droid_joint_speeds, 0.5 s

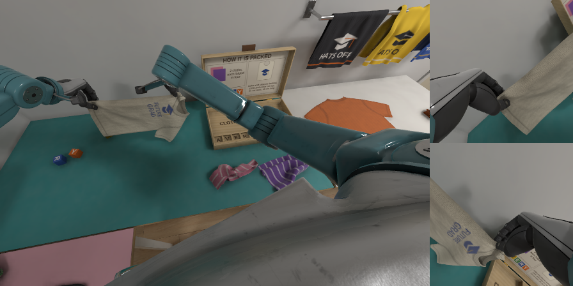R joints 53 11 -43 94 4 -94 51, 594 -111 1049, 17 -3 -99, 96 -21 17, 0, tips 12 45 122, 22 55 125, 5 57 126. L joints 82 31 -81 73 56 -47 31, 668 153 1041, 16 -5 -98, -93 31 -17, 1, tips 18 -40 123, 20 -57 125, 4 -55 124. Torso joints 381. Base. Head -26 56. Camera 109 -32 1425, 50 -25 -83, -44 -90 0

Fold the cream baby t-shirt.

[-0.25, 0.04, -0.10, 0.25, -0.15, -0.04, 0.13, 1.00, 0.000, 0.000, 0.000, 0.000, 0.000, 0.000, 0.000, 0.000, 0.000, -0.15, 0.22, -0.08, 0.38, -0.27, 0.05, 0.31, 1.00, 0.000, 0.000, 0.000, 0.000, 0.000, 0.000, 0.000, 0.000, 0.000, 0.000, 0.000, 0.000, 0.000, 0.00, 0.00]
